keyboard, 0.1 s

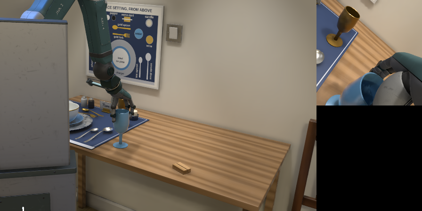R -122 458 1315, 0 100 -1, 63 1 78, 63, tips 15 7 125, 21 84 125, 4 85 125. Base. Camera 583, 2 29 96, 100 -6 0

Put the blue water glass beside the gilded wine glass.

> x8 thumb 0 1 0 index 0 -1 0 middle 0 -2 0
